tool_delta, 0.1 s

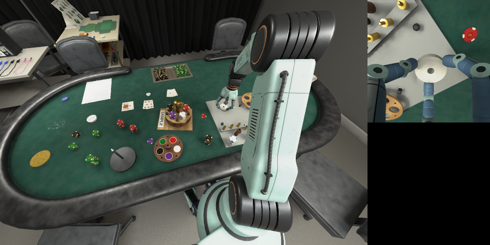R 260 588 529, 1 100 0, -58 1 82, 44, tips 0 -28 146, 30 14 146, -24 14 146. Base. Camera 1477, 0 83 56, 100 0 0

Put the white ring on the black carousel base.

R553509492500501486485t500508497i488493496m512493495 B500500500
